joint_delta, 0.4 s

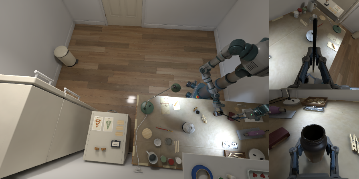R joints 7 14 -65 81 -62 -15 -100, 369 104 805, 65 66 -37, 72 -70 1, 54. L joints 34 45 -49 130 -145 59 49, 468 78 1108, 62 -53 -58, -45 -84 30, 7. Torso joints 523. Base. Camera 1005 -578 2181, -27 -19 -95, -53 85 -2

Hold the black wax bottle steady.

R500500500500501499499497 L553545475562583483366493 B500500500
